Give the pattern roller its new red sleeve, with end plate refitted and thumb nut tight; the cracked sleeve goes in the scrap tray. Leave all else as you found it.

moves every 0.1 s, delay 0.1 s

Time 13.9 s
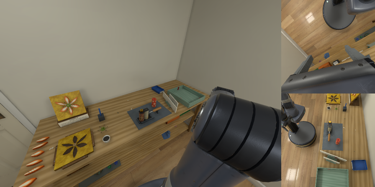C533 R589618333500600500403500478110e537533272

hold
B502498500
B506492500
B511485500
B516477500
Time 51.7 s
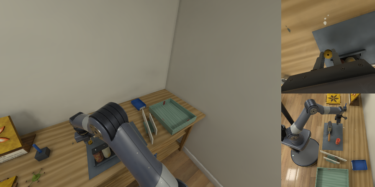C533 R413665340501600500587500549026e472561303

R501524499
R501514499
R501507499
hold
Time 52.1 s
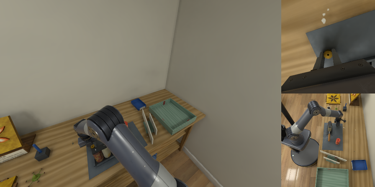C533 R413675340500600500587500549026e470564304

hold
R501501500500500500516
hold
hold
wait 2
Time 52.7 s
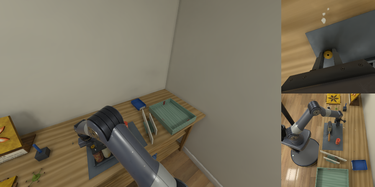C533 R414675340500600500587500549042e470564304

R501499499
R501492499500500500506
R501478499
R501462500500508500500
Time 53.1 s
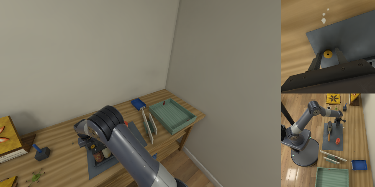C533 R413671340500600500587500549048e471562303

R501451499500523500500
R504446498500535500500
R509445495500541500500
R520454488500542500500
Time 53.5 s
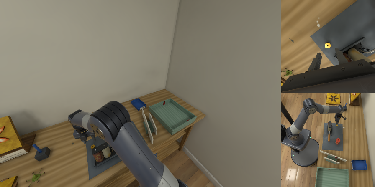C533 R416647339500600500600500498048e479552298

R534467479500543500500
R542481475500543500500
R541493476500542500500
R536499479499543500500
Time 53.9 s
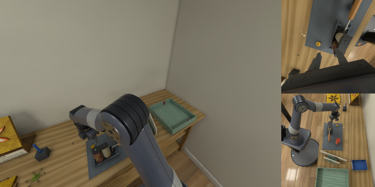C533 R431640330500600501583501445048e494541289

R526500484499543500500
R516499491499533499500
R508499496500517499500
hold
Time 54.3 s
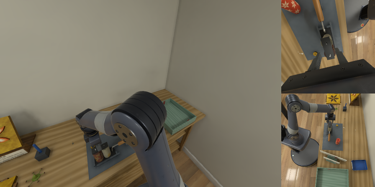C533 R439640325500600500549500413048e500537285

R500500500
hold
R501505500500499500496
R501513500
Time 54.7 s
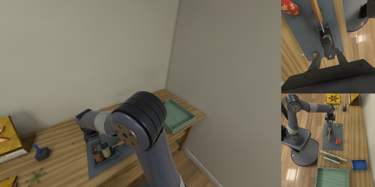C533 R439642325500600500550500413044e500538286

R500517500
R501516500
R501511499
hold
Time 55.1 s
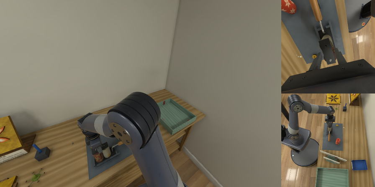C533 R438648325501600500550500413044e497539287

R501500500
R501499500500500501476
hold
hold
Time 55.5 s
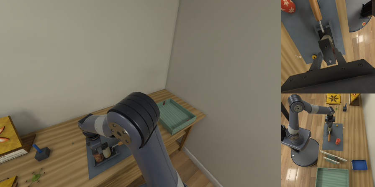C533 R438648325500600500550500413032e497539287

hold
hold
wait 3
R501486500
R500474504
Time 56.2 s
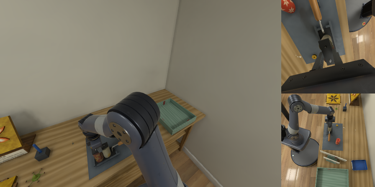C533 R438646325500600500550500413031e498539287

R496476521
R492487539
R489496551
R488504552
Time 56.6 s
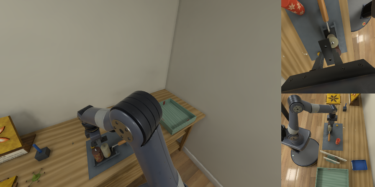C533 R435639337500600500550500413031e495542293

R490518545500500500500
R492532536
R496545522
R499551509
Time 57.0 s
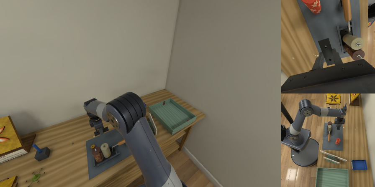C533 R430649355500600499550499413031e486552306

R501550501
R501544499
R501534499
R501525499
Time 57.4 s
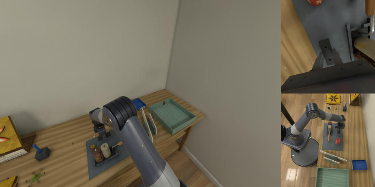C533 R430670356500600500550500413031e480560311

R501513499
R501506499
R501502500
hold
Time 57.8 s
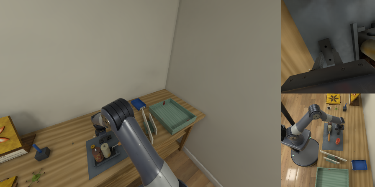C533 R430675356500600500550500413031e479561312

hold
R501501499500500500515
hold
hold
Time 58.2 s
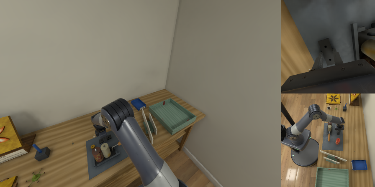C533 R431675356500600500550500413041e479561312

hold
R502494498500500500521
R502482498
R501467500
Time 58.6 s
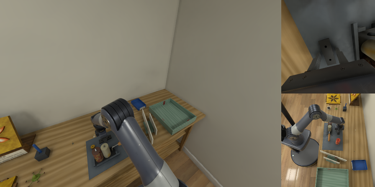C533 R430674356500600500550500414059e480560311

R501456500
R501449498
R501448494
R502454485
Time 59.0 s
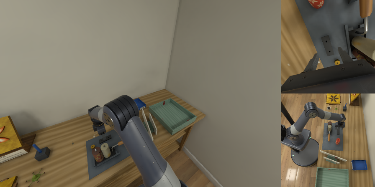C533 R430655355500600500550500414066e486551305

R503462471
R504475459
R504489453
R504496452
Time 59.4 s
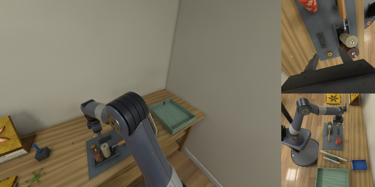C533 R431641342500600501550501414066e492543294

R504499457
R504499465
R503499475
R502500485
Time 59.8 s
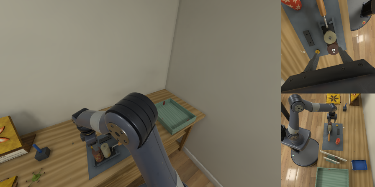C533 R433641324500600501550501413066e497539286

hold
hold
R501499500
hold
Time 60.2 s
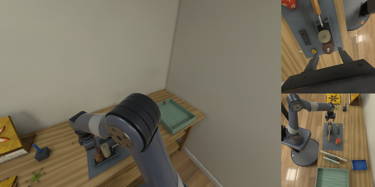C533 R433641322500600500550500413066e497539285

R502501500503500494496
R504505502509500484500
R504510502513500477500
R503513502514500475500
